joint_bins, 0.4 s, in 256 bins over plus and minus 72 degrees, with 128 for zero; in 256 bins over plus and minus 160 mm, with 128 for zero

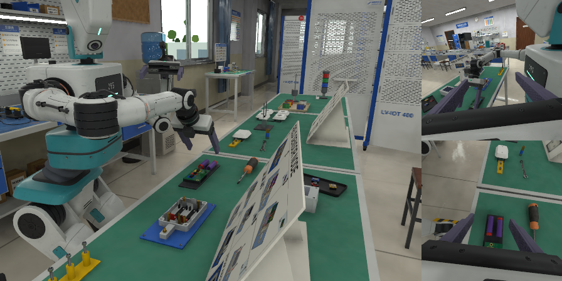R joints 91 39 -91 109 -86 50 -6, 468 13 82, 17 61 -77, 97 -26 0, 96. L joints 31 32 25 137 -60 89 -4, 289 128 322, 14 -98 -16, -99 -15 4, 128. Torso joints 257. Base. Camera 615 -1023 427, -11 95 -29, 99 12 1

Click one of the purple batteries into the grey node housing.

126 128 127 128 126 126 128 45 128 128 128 128 128 128 128 255 128 128 128 128
